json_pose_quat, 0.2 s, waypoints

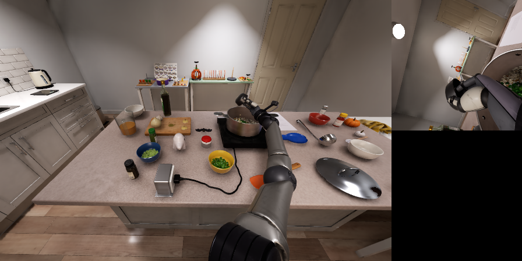R 329 -789 1185, 90 8 43, 23 -92 -31, 0, tips 14 36 103, 17 47 105, 3 42 105, -10 45 101. Base. Head -51 35. Camera 104 -72 1468, 51 -63 -58, -78 -63 0
{"arm": {"position": [0.329, -0.789, 1.185], "rotation": [0.184, -0.527, 0.069, -0.827], "gripper": 0.000, "thumb": [0.014, 0.036, 0.103], "index": [0.017, 0.047, 0.105], "middle": [0.003, 0.042, 0.105], "ring": [-0.010, 0.045, 0.101]}, "base": [0.000, 0.000, 0.000], "head": [-0.895, 0.618]}

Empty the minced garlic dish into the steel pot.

{"arm": {"position": [0.321, -0.793, 1.199], "rotation": [0.212, -0.452, 0.091, -0.862], "thumb": [0.010, 0.070, 0.080], "index": [0.016, 0.022, 0.090], "middle": [0.005, 0.026, 0.094], "ring": [-0.009, 0.042, 0.100]}}
